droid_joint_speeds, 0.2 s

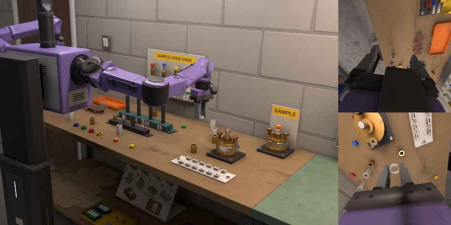R joints 133 101 54 101 -55 -120 -27, 393 -551 170, 0 1 -100, -94 34 0, 29. L joints 153 78 45 112 61 128 -133, 419 387 307, 0 0 -100, 89 -46 0, 94. Torso joints 779. Base. Camera -957 -1215 646, 81 50 -30, 53 -85 2

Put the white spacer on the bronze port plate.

[0.05, -0.39, -0.15, -1.01, 0.04, 0.22, -1.28, 1.00, 0.00, 0.00, 0.00, 0.00, 0.00, 0.00, 0.00, 0.00, 0.000, 0.000, 0.000, 0.00]
